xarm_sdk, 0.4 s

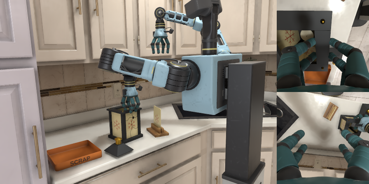R 449 -181 496, 0 0 -100, 0 100 0, 76, tips 19 -46 131, 19 46 131, -19 46 131, -19 -46 131. L 480 67 178, 0 0 -100, -100 7 0, 23, tips 18 19 130, 19 -21 131, -19 -20 131, -19 19 130. Base. Camera -369 916 483, 67 -72 -17, -74 -67 -4
right.set_servo_cartesian([448.8, -181.4, 496.4, 180.0, 0.0, 180.0])
right.set_gripper_position(576)
right.move_thumb(18.6, -45.9, 131.1)
right.move_index(18.6, 45.9, 130.9)
right.move_middle(-18.6, 45.9, 130.9)
right.move_ring(-18.6, -45.9, 130.9)
left.set_servo_cartesian([480.0, 67.2, 177.7, -179.8, 0.0, -94.2])
left.set_gripper_position(177)
left.move_thumb(18.4, 18.9, 130.3)
left.move_index(18.6, -20.6, 130.8)
left.move_middle(-18.6, -20.5, 130.6)
left.move_ring(-18.6, 19.1, 130.5)
base.move(0.0, 0.0, 0.0)

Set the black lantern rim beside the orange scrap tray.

right.set_servo_cartesian([451.1, -162.9, 474.1, 180.0, 0.0, 186.4])
right.set_gripper_position(387)
right.move_thumb(18.6, -32.7, 131.2)
right.move_index(18.6, 33.1, 131.0)
right.move_middle(-18.6, 33.1, 131.0)
right.move_ring(-18.6, -33.9, 130.9)
left.set_servo_cartesian([480.3, 66.6, 186.0, -178.4, 0.1, -94.3])
left.set_gripper_position(63)
left.move_thumb(18.4, -4.9, 118.8)
left.move_index(18.6, 15.9, 110.9)
left.move_middle(-18.6, 14.1, 111.9)
left.move_ring(-18.6, -15.7, 110.9)
base.move(0.1, 0.0, 0.0)
